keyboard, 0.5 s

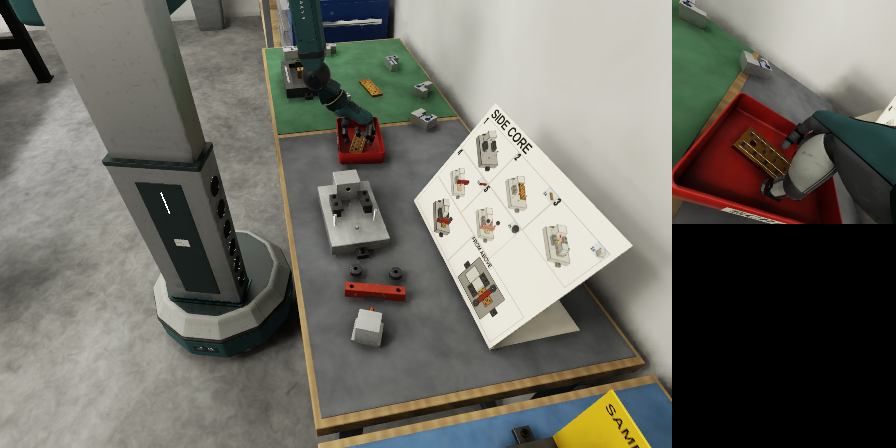R 68 688 1012, 3 100 5, 98 -2 -20, 35, tips 15 12 125, 15 80 125, 6 43 72. Base. Camera 710, 0 72 69, 100 0 0

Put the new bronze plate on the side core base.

> d5 r74 w52 k1 q6 l6 thumb 0 1 0
